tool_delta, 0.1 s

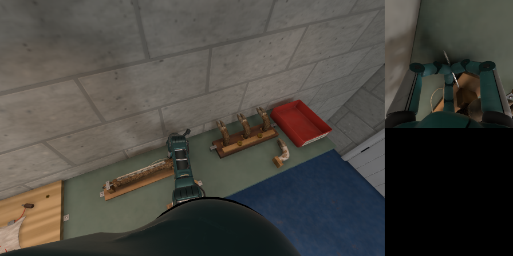R -83 858 451, -1 100 2, 31 2 -95, 1, tips 0 -5 138, 12 7 136, -7 4 139. Base. Head 17 54. Camera 860, 0 81 59, 100 0 0

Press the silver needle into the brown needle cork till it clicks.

R500500499500500500499t500506496i497498498m508496494 B500500500
